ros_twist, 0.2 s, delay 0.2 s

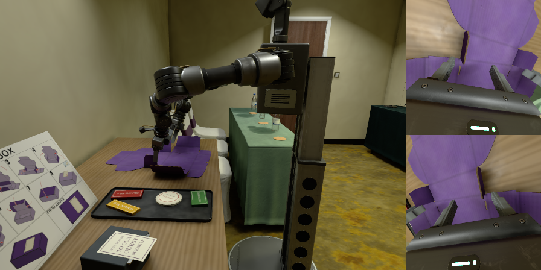R 594 -94 896, 24 34 -91, 3 -94 -34, 80. L 584 124 895, 26 -32 -91, 4 -94 34, 80. Base. Camera 146 1204 1299, 19 -95 -26, -98 -20 1

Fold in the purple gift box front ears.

right_twist: {linear: {x: -0.224, y: -0.067, z: -0.024}, angular: {x: -0.42, y: 0.30, z: 0.05}}
right_gripper: {position: 0.080}
left_twist: {linear: {x: -0.227, y: 0.051, z: -0.018}, angular: {x: 0.40, y: 0.33, z: -0.07}}
left_gripper: {position: 0.080}
cmd_vel: {linear: {x: 0.000, y: 0.000}, angular: {z: 0.00}}
